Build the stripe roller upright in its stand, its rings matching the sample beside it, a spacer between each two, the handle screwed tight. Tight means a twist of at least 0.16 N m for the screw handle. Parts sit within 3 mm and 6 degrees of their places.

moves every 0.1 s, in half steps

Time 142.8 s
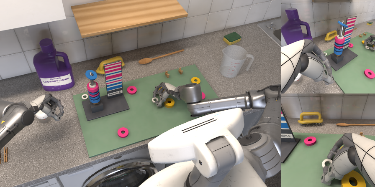C552 R524756448443582489481500598012t516530623i518570624m507547569r489545562e642698405 L428719396558582501502500400000t518457622i520444623m507453573r490456565e385667282

R460422486500506500500t500505499i501495498m500501499r500501499e470466530
R443420480500508500500i501496498m500500501r500500501e452474537
R431420478500510500500t500505498i501495498m500500502e437482541
R427422477500512500500t501506498i501494498e425486542
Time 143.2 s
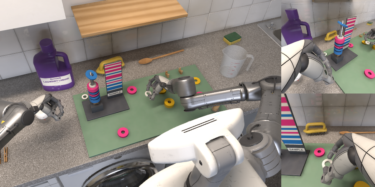C552 R513740445443582492487500599012t516530623i518570624m507548569r489545562e634693412 L427719396558582501502500400000t518457622i520444623m507453573r490456565e385667282

R425422476500512500500t501507498m500501500e416484542
R427422477501512498500t501508498i501493497m500501499r500501499e412480541
R427420477501510498500t500508498i501492497m500500498e405478537
R427420477500510500500t500509498i501491497e405474533
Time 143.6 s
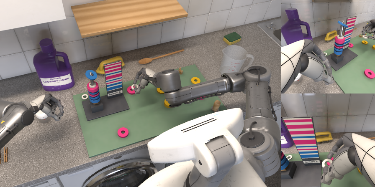C552 R497724440443582497495500600013t516530622i518570624m507549569r489546561e616688420 L427719396558582501502500400000t518457622i520444623m507453573r490456565e385667283

R427422477500512500500t500509497m500500499r500500499e402468529
R427422477502512501500t501509497e400464524
R427422477502512501500
R427422477500512500500
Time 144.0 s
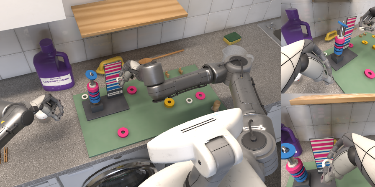C552 R483710437442582502503500600012t516530622i518570624m507548568r489546560e596681426 L427719396558582501502500400000t518457622i520444623m507453573r490456565e385667282

R427422477500512500500
R423432481500512500500e393454498
R413452492500512500500t501508498i502491496e390462490
R416476500501512498500e399480484
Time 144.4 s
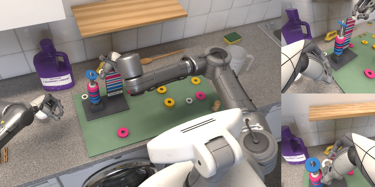C552 R463694433443582507513500599012t516530622i518570624m507549568r489546560e573672426 L427719396558582501502500400000t518457622i520444623m507453573r490456565e385667282

R433496506502510501500e424494484
R459504507
R487504505
Rt501507498i501492497
